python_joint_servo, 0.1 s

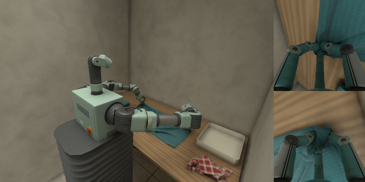R joints 84 40 -101 71 -121 54 -12, 710 -295 864, 52 7 -85, -66 -61 -45, 3, tips 0 -12 143, 7 4 142, -9 3 142. L joints 82 33 -96 60 -120 56 -130, 742 277 865, 52 -7 -85, -74 -53 -41, 2, tips 0 11 144, 7 -5 142, -8 -2 143. Torso joints 356. Base. Camera -298 -625 1531, 67 65 -36, 70 -72 2
right.servo_j([1.466, 0.691, -1.761, 1.237, -2.115, 0.944, -0.217])
right.gripper.move(0.003)
right.move_thumb(0.000, -0.012, 0.143)
right.move_index(0.007, 0.004, 0.142)
right.move_middle(-0.009, 0.003, 0.142)
left.servo_j([1.426, 0.575, -1.672, 1.041, -2.086, 0.980, -2.274])
left.gripper.move(0.002)
left.move_thumb(0.000, 0.011, 0.144)
left.move_index(0.007, -0.005, 0.142)
left.move_middle(-0.008, -0.002, 0.143)
torso.move(0.356)
base.move(0.000, 0.000, 0.000)

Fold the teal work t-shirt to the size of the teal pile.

right.servo_j([1.456, 0.677, -1.760, 1.209, -2.115, 0.933, -0.226])
right.gripper.move(0.014)
right.move_thumb(0.000, 0.008, 0.131)
right.move_index(-0.016, -0.010, 0.123)
right.move_middle(0.016, -0.009, 0.124)
left.servo_j([1.414, 0.558, -1.667, 1.002, -2.079, 0.964, -2.288])
left.gripper.move(0.016)
left.move_thumb(0.000, -0.009, 0.131)
left.move_index(-0.016, 0.009, 0.123)
left.move_middle(0.017, 0.010, 0.123)
